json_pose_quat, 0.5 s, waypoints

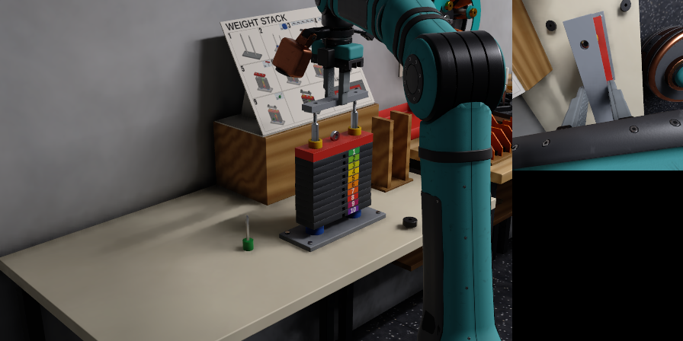R 643 -296 314, 0 0 -100, -100 -6 0, 29. Camera -451 761 719, 74 -57 -35, -61 -79 -3
{"arm": {"position": [0.643, -0.296, 0.314], "rotation": [0.002, -0.728, 0.686, -0.001], "gripper": 0.029}}

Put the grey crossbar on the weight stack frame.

{"arm": {"position": [0.644, -0.295, 0.301], "rotation": [0.002, -0.731, 0.683, 0.000], "gripper": 0.000}}
